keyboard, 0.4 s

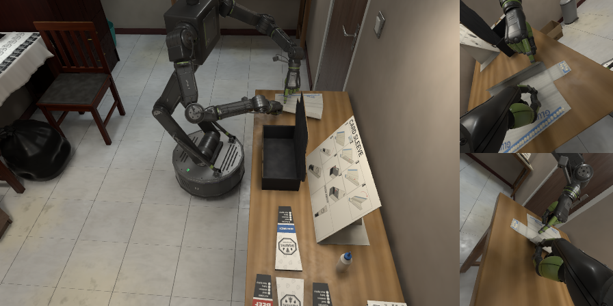R 186 1086 1230, 19 98 5, 56 -15 81, 0, tips 33 78 94, 28 105 123, 5 40 64, -10 37 59, -22 37 54. L 286 1081 1418, 1 99 17, 14 -17 98, 0, tips 33 -78 95, 30 -110 122, 5 -40 64, -10 -38 59, -22 -38 54. Base. Camera 1901, -3 74 67, 100 3 0

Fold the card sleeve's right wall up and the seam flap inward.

R> d7 r4 w17 index 1 2 -1 L> index 0 -1 -1
